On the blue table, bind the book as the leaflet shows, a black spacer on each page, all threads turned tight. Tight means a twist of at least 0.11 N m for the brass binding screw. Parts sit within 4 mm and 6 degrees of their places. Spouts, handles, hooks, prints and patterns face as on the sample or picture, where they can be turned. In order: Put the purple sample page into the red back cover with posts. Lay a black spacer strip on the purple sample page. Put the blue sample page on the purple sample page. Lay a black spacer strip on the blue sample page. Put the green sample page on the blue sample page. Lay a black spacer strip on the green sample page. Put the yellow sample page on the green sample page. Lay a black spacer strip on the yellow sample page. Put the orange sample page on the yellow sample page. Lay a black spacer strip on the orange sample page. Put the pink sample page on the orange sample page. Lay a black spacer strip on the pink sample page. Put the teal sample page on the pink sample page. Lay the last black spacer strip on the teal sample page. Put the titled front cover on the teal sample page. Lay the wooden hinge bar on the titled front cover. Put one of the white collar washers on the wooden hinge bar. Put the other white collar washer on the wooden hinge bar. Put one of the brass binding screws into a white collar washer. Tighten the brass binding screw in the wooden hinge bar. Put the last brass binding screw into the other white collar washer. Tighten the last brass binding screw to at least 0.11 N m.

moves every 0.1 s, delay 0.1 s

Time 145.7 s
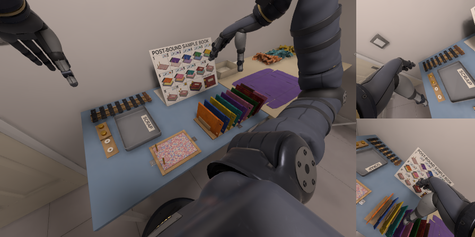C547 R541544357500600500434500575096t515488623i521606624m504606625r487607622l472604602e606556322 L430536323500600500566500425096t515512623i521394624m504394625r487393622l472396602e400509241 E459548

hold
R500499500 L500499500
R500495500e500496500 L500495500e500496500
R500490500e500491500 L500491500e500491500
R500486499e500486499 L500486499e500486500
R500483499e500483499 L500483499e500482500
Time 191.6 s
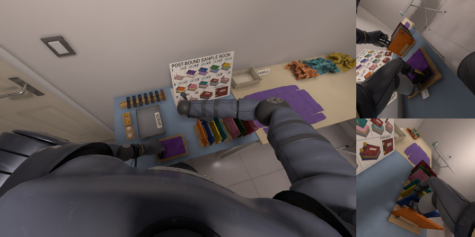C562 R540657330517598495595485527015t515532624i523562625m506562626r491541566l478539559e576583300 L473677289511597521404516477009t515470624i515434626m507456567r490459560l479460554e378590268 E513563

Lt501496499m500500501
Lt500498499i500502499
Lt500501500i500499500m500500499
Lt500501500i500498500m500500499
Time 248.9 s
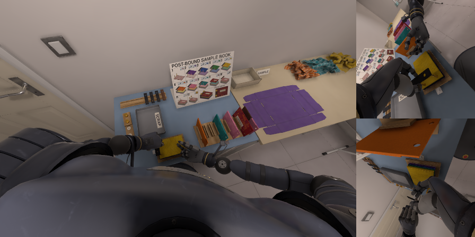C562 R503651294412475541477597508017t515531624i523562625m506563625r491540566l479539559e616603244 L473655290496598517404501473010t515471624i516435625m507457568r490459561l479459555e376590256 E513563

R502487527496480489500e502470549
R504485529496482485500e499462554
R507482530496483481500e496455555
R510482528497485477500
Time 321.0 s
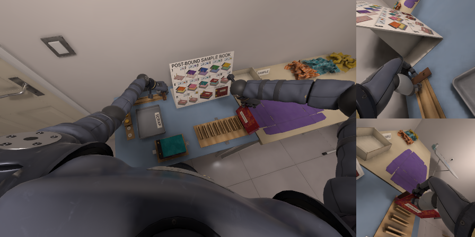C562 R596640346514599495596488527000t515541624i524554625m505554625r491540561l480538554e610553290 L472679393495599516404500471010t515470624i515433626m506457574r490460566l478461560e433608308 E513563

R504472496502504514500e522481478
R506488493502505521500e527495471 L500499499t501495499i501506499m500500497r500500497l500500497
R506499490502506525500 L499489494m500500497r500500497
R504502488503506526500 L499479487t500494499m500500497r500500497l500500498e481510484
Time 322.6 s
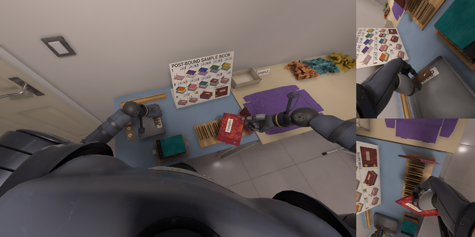C562 R583638319412537530541591507000t515541624i524554625m505555625r491540561l480538554e638558236 L464663334479595523406488467010t515470624i515435626m506456566r490458559l478460553e398614257 E513563

R462521467506513517500 L485493449498502495500
R460519470505513515500 L484493451496503493500e470463464
R461515474504513511500 L484494456495503493500e472461471
R464512478503513508500 L485496463496503493500e475461479
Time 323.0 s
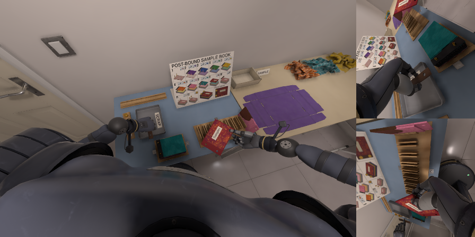C562 R568646306414510549517598510000t515541624i524554625m505555625r491540561l480538554e637565229 L458660311487597521405494470010t515470625i515435626m506456566r490458559l478460553e386601241 E513563

R464511481503513506500e491531487 L486498468496502494500
R458510480503514506500e487536492 L487501472t500496499i500504499
R452509478502517505500e483541498 L489503478499500499500m500500501l501500501
R447505480502519503500 L494503488r500500501
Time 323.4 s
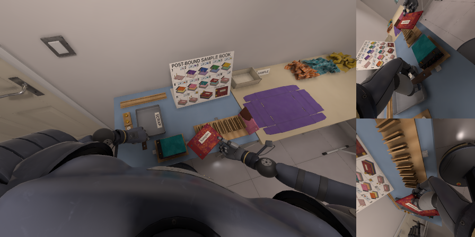C562 R552651297425499566509599512000t515541624i524553625m505555625r491540561l480538554e634578224 L452659296495598517404500473010t515470624i515435626m506456566r490458559l478460553e377586232 E513563

R446503483499520501500 Li501504499
R445500487497519500500
R446498489495518498500 L500500500
R447496490493517497500
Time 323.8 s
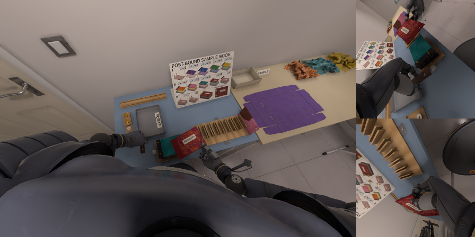C562 R529652291446498584509599509000t515541624i524553625m505555625r491540561l480538554e620600226 L451659294496599517404500473010t515470624i515434626m506456567r490458560l479460554e376583230 E513563

R451496492491515496500
R462500495491510496500e448533506 L500500500
R475504498492506497500
R489504500495503498500
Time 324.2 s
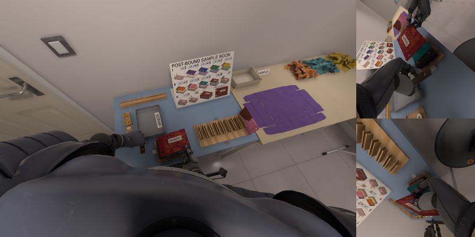C562 R510651287465511593515599495000t515541624i524553625m505555625r491540561l480538554e596620228 L451659293496599517404500473010t515470624i515434626m506456567r490458560l479460554e377583230 E513563

hold
R501500500
hold
R500501500501500501500
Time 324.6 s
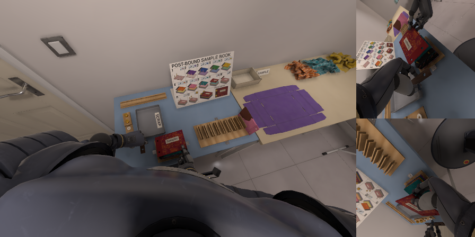C562 R507653287467516593517598490000t515541624i524553625m505555625r491540561l480538554e591623228 L451660293495599516404500473010t515470624i515434626m506456567r490458560l479460554e376583230 E513563

R500508500502499503500
R501516500504498505500
R502518500504498506500
R501517499503498505500
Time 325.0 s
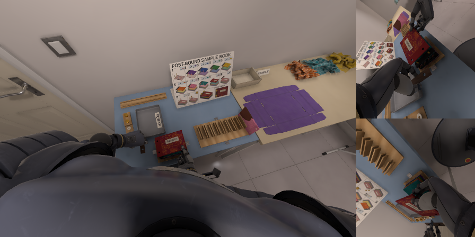C562 R507656287466511593513599493000t515541624i524553625m505555625r491540561l480538554e593622227 L451660293496599516404500473010t515470624i515434626m506456567r490458560l479460554e376583230 E513563

R500514499502499503500
R500511500
hold
hold
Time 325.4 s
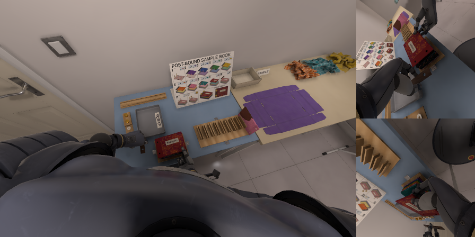C562 R507662287464506593508600496000t515541624i524553625m505555625r491540561l480538554e594621226 L451660293496599516404500473010t515470624i515434626m506456567r490458560l479460554e376583230 E513563

hold
R501502500
R500503500499500500500
R500503500
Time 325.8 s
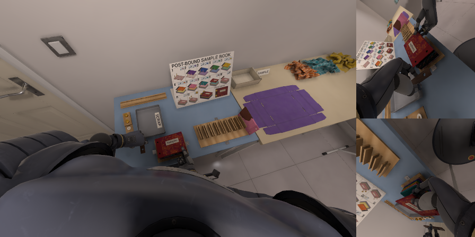C562 R507663287464506593508600496000t515541624i524553625m505555625r491540561l480538554e594621226 L451660293495599516404500473010t515470624i515434626m506456567r490458560l479460554e376583230 E513563

R500503500l500499500
R501504500
R502503500500500499500
R501501500501500497500m500487492e499501503
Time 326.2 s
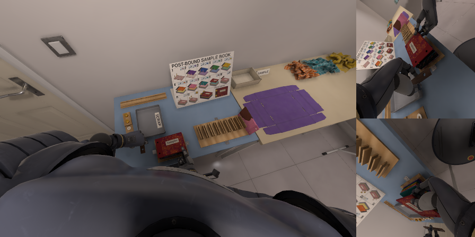C562 R507663287464507593508600496000t515540624i524553625m505552625r491540561l479538554e594621226 L451660293496599516404500473010t515470624i515434626m506456567r490458560l479460554e376583230 E513563

R500499500501500496500e496502504
R498497500501500495500
R498495500502500495500
R498494499502500495500
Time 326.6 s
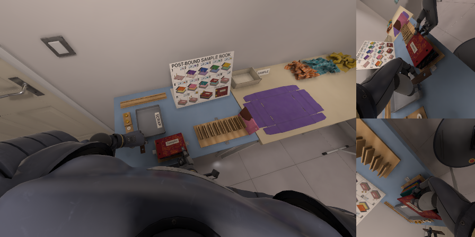C562 R507663287464508593514599496000t515540625i524553625m501552624r490540561l479537554e593622227 L451659293495599516404500473010t515470624i515434626m506456567r490458560l479460554e376583230 E513563

R498495499501500495500
R499497500501500497500
R500500500
hold
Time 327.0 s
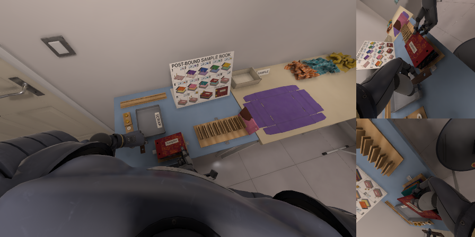C562 R507661287465509593520598499000t515540625i524553625m501552624r490540561l479537554e591623227 L451659293496599516404500473010t515470624i515434626m506456567r490458560l479460554e376583230 E513563

hold
R500496500
R500494501
R501493501
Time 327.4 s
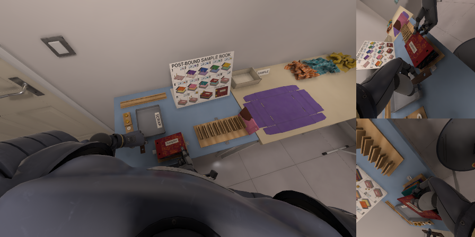C562 R506661287465508593520598499000t515540625i524553625m501552624r490540561l479537554e591623227 L451659293496599516404500473010t515470624i515434626m506456567r490458560l479460554e376583230 E513563

R501493501
R501496501
hold
hold
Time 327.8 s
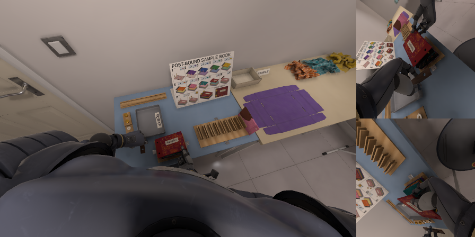C562 R507658287465508593520598499000t515540624i524553625m501552624r490540561l479537554e591623227 L451659293496599516404500473010t515470624i515434626m506456567r490458560l479460554e376583230 E513563

hold
R500501500501500500500
R500503500502500501500
R500504499503500502500
R501504499503500502500
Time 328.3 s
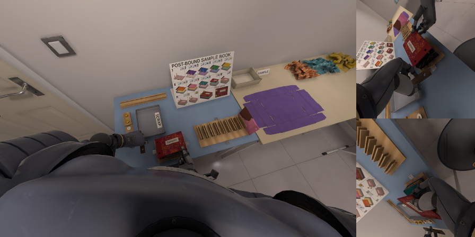C562 R507659287465507593520598500000t515540624i524553625m501552624r490540561l479537554e591623227 L451659293496599516404500473010t515470624i515434626m506456567r490458560l479460554e376583230 E513563

R500504500503500502500
R500505500503500502500
R500504500503500502500
R501504500503500501500
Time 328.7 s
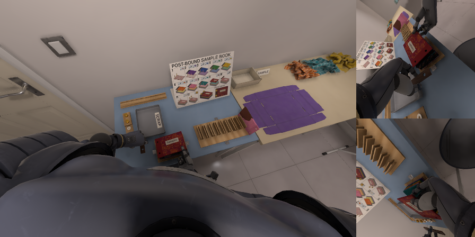C562 R507661287465502594517598505000t515540624i524553625m501552624r490540561l479537554e592622226 L451659293496599516404500473010t515470624i515434626m506456567r490458560l479460554e376583230 E513563

R501504500503500501500
R500504499502500502500
Lt501496499m500500501
hold
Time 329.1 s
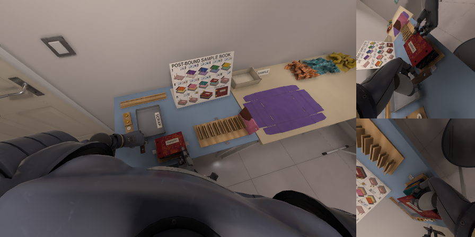C562 R507662287465497594515599509000t515540624i524553625m501552624r490540561l479537554e592622225 L451659293496599516404500473010t515470624i515434626m506456567r490458560l479460554e376583230 E513563

R500500500501500500500
hold
hold
R500498500500500498500
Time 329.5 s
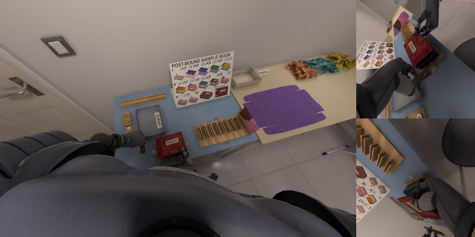C562 R507662287465496594515598510000t515540625i524553625m501552624r490540561l479537554e592622225 L451659293496599516404500473010t515470624i515434626m506456568r490458560l479460554e376583230 E513563

R500496501501501497500e498501504
R499495501501501496500
R499496500501500496500
R499496500501500496500
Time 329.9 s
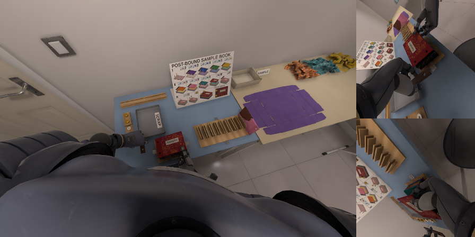C562 R507661287465497594519598510000t515540624i524553625m501552624r490540561l479537554e591623226 L451659293496599516404500473010t515470624i515434626m506456568r490458560l479460554e376583230 E513563

R499495500501500496500
R499495500501500496500
R500496500501500497500
R500498500
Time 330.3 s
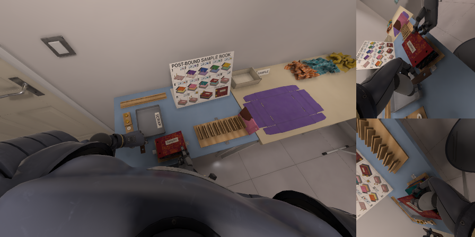C562 R506659287465498594525596511000t515540624i524553625m501552624r490540561l479537554e590623226 L451660293496599516404500473010t515470624i515434626m506456568r490458560l479460554e376583230 E513563

R500499500500500499500
hold
hold
R500503499501500501500
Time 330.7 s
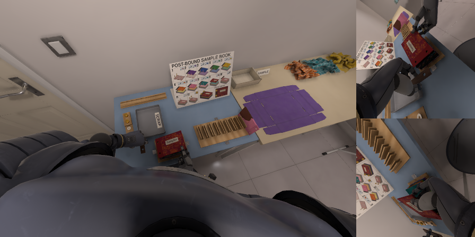C562 R506659287465498594527596512000t515540624i524553625m501552624r490540561l479537554e589624226 L451660293496599516404500473010t515470624i515434626m506456568r490458560l479460554e376583230 E513563

R499505499
R499504499
R500502499
R501502500
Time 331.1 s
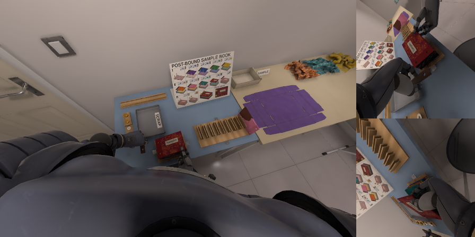C562 R506660287465497594526596513000t515540624i524553625m501552624r490540561l479537554e589624225 L451660293496599516404500473010t515470624i515434626m506456568r490458560l479460554e376583230 E513563

R502502500
R502501500500500499500
R500499500501500497500
R499499500501500497500
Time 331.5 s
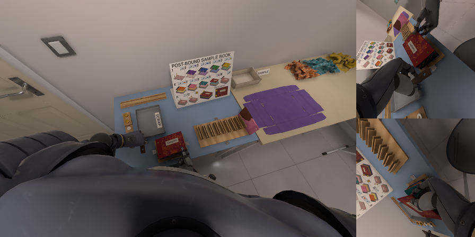C562 R507661287465497594526596513000t515540624i524553625m501552624r490540561l479537554e589624225 L451660293496599516404500473010t515470624i515434626m506456568r490458560l479460554e376583230 E513563

R498499500501500498500
hold
R500499499500500499500
hold
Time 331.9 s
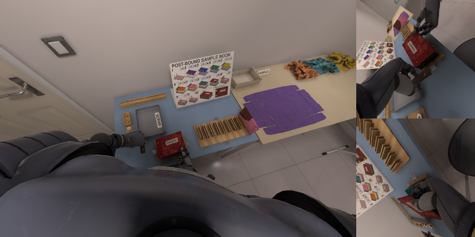C562 R506660287465497594530594514000t515540625i524553625m501552624r490540561l479537554e588624225 L451660293496599516404500473010t515470624i515434626m506456568r490458560l479460554e376583230 E513563

R500500500
Rt503525489i497488495m503490495
Rt501509497i499496498m501497498
Rt500499500i500501500m500501500
Rt500498500i500502500m499502500
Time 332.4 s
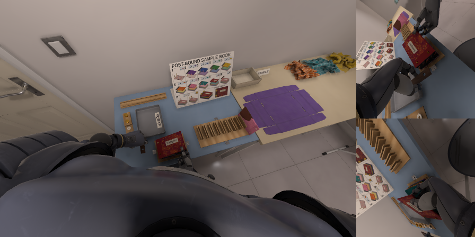C562 R506660287465498594530594514000t515539625i524553625m502552624r490540561l479537554e588624225 L451660293496599516404500473010t515470624i515434626m506456568r490458560l479460554e376583230 E513563

Rt500497500i500503500m499503500
Rt500497500i500504500m499504500
Rt500494500i500506500m501508501r500500502l500501502
Ri500505500m503507501r500500503l500501503
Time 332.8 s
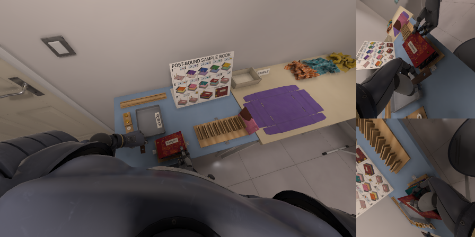C562 R506660287465498594530594514006t515536625i524557625m501556624r490540561l479537554e588624225 L451660293496599516404500473010t515470624i515434626m506456568r490458560l479460554e376583230 E513563

Rm503503500r500501503l500500502
Rm504502500r500500502l500500502
R502500500m503502501r500500502
R508500500m502502501
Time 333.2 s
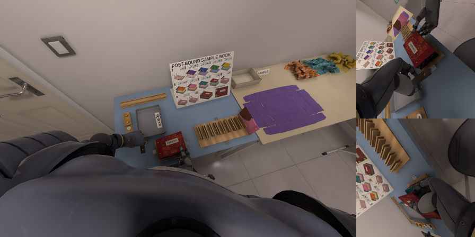C562 R506660287465498594530594514016t515531625i524562625m504561624r491540564l479538557e588624225 L451660293496599516404500473010t515470624i515434626m506456568r490458560l479460554e376583230 E513563

R516500499m502501501l500501501
R520501499m501500500e518492500
R520500499m499500500l500501501e519491501
R519497497
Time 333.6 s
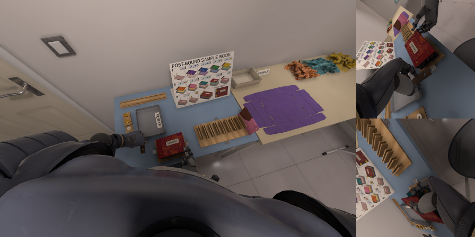C562 R512661287465498594530594514017t515531625i524562625m507563626r491540566l479539559e593622225 L451660293496599516404500473010t515470624i515434626m506456568r490458560l479460554e376583230 E513563

R517493495t500501500
R513489493
R509487493m501500500
R504491496
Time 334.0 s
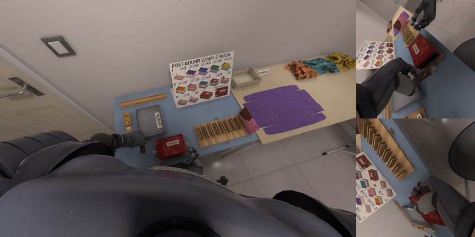C562 R519658285465498594530594514016t515531625i524562625m506563626r491540566l479539559e600618223 L451659293496599516404500473010t515470624i515434626m506456568r490458560l479460554e376583230 E513563

R501497499 L502499500
L510494499
L519488497501501499500
L527487495
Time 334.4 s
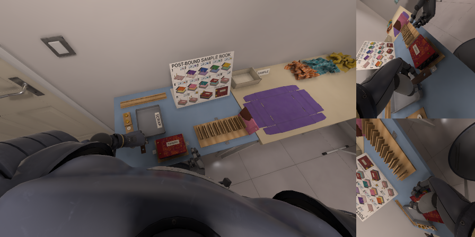C562 R520656284465498594530594514016t515532625i524562625m507563626r491540566l479539559e601617222 L453659293496599516404500473010t515470624i515434626m506456568r490458560l479460554e377584229 E513563

L532490494
L535493494
L534496494
L527503495500501499500
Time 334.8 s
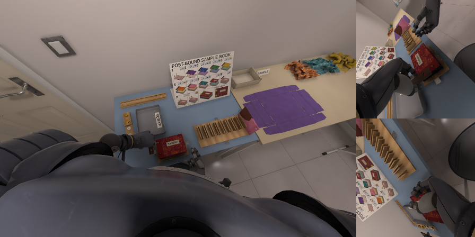C562 R520656284465498594530594514016t515532625i524562625m507563626r491540566l479539559e601617222 L465654291496598517403501474010t515470624i515434626m506456568r490458560l479460554e385595226 E513563

L520508497
L510507498
hold
hold
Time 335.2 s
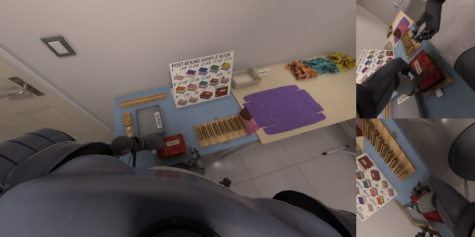C562 R520656284465498594530594514016t515532625i524562625m507563626r491540566l479539559e601617222 L474656290497598518403502475010t515470624i515434626m506456568r490458560l479460554e393603225 E513563

L500500500
L500501500
L498507500501499496500
L495513499501499493500
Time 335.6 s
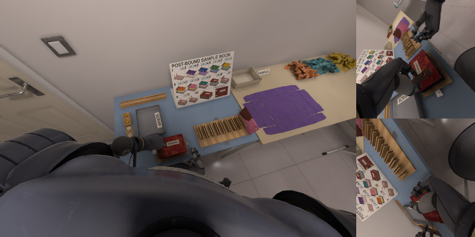C562 R520656284465498594530594514016t515532625i524562625m507563626r491540566l479539559e601617222 L475657290498598518403503475010t515470624i515434626m506456568r490458560l479460554e393603225 E513563

L494517498502499491500
L496517499503500489500e485486504
L497515499503500490500e486488509
L498511500502500493500e488491511
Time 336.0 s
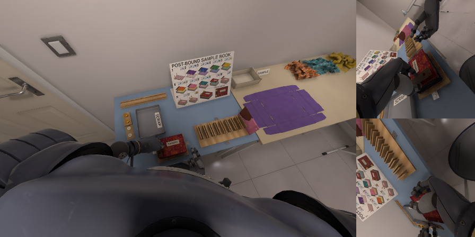C562 R520656284465498594530594514016t515532625i524562625m507563626r491540566l479539559e601617222 L473663289512597521405517474010t515470624i515434626m506456568r490458560l479460554e387597226 E513563

L499508500501500496500
L500505500
L501503500
hold
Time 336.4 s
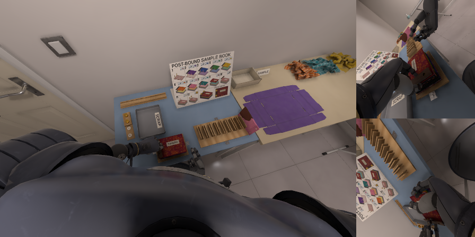C562 R520656284465498594530594514016t515532625i524562625m507563626r491540566l479539559e601617222 L473667289517596522406522474010t515470624i515434626m506456568r490458560l479460554e384595229 E513563

L502501500
L502501500t499496499i500505499
L501502500
L499503500
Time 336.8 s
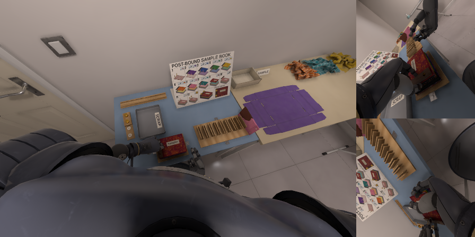C562 R520656284465498594530594514016t515532625i524562625m507563626r491540566l479539559e601617222 L473667289517596522406522474010t515470624i515435625m506456568r490458560l479460554e385596229 E513563

hold
hold
Lt501496499i501504499
Lt500501501i500498501
Lt500514502i499484502m500500502r500501501l500500501
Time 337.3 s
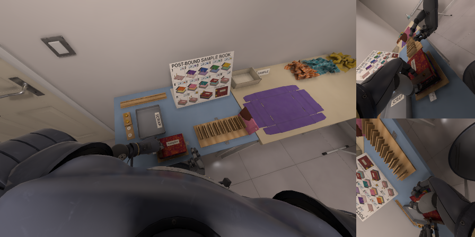C562 R520656284465498594530594514016t515532625i524562625m507563626r491540566l479539559e601617222 L473667289517596522406523474010t514470624i515435625m506456568r490458560l479460554e384596230 E513563

Lt500530501i499473501r500500502l500500502
Lt501535498i499468498m500499503r500500502l501502503
Li501476496m500501505r500500502l501501504
Lt501515497i501487497r500500502l500501503
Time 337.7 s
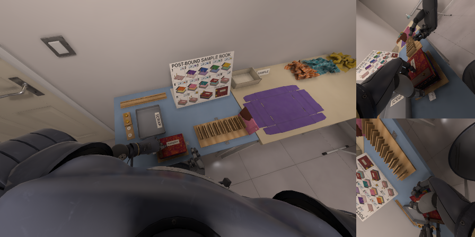C562 R520656284465498594530594514016t515532625i524562625m507563626r491540566l479539559e601617222 L473668289517596522406522474058t515502625i514404626m506455571r490459562l479461557e384596229 E513563

Li501494499r500500502l500500502
Lr500500502
hold
R501499500 L500499500t500491501i500503501r500501501
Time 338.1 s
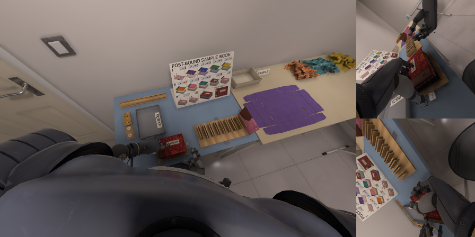C562 R520656284465498594530594514016t515532625i524562625m507563626r491540566l479539559e601617222 L473668289517596522406522474072t515512623i515395624m506457574r490459565l479461559e385596230 E513563

R508496500501499498500 L500491500t500484501i500511501
R515492500502499495500 L498485502t500485499i500512501
R519492500503499494500 L487489509497498503500t500489493i500511497
R517494500502499495500e514490502 L474498517493496505500t500489486i500510489
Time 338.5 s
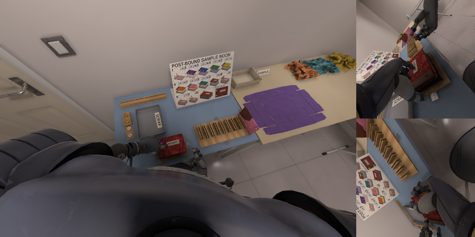C562 R523654284464498593533593515016t515532625i524562625m507563626r491540566l479539559e604615222 L473664290517596522406522474051t515498624i515406626m506457574r490460566l479461560e384595229 E513563

R510497501501499497500 L464506524491494506500t501490485i501512483
L458510527491494506500t501489489i501510486
L455511526493494505500t500495495i501509493e484482525
L455511525494494504500i500503498
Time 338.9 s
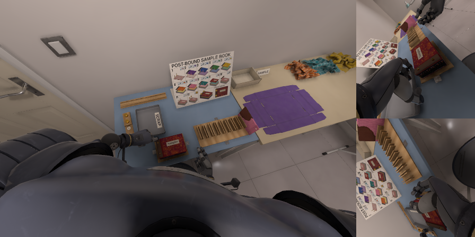C562 R528652284462498593538591518016t515532625i524562625m507563626r491540566l479539559e608612222 L456667299506599510407510464027t517482607i516423608m506457574r490460566l479461560e376587240 E513563

L455511522494493504500t500500499
L454510522495492504500t500495499i500503499m500500499r500500499l500500499
L455510520496491503500t500497500i500502500m500499500r500500501l501500500
R500500500 L457511518497490501500t500497500i500504499m500500499r500500499l500500499e495488508
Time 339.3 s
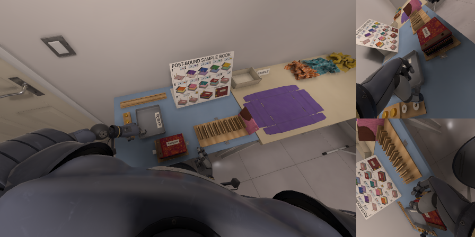C562 R528652284463497593537591518016t515532625i524562625m507563626r491540566l479539559e608612222 L438671308501600503411502455024t516480606i516426607m506457574r490460565l479461559e371580248 E513563

L467513512498491500500t500500501i500500501m500500501r500500501l500500501
L479513506499492500500t500499500i500503500m500500499r500500499l500499500
L491508503500495500500t501501500i500499501m500500501r500500501l501500500
L497503501
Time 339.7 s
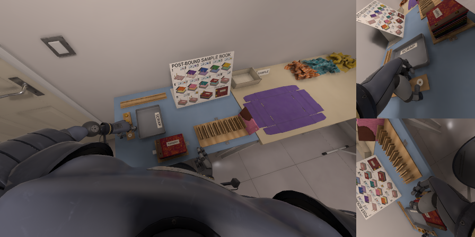C562 R528652284463497593538591518016t515532625i524562625m507563626r491540566l479539559e608612222 L424676313501600500417500444020t516478607i517429608m506457574r490460566l478461560e371578249 E513563

Lt500501500i500498500
hold
hold
L502505499t500497500i500503500
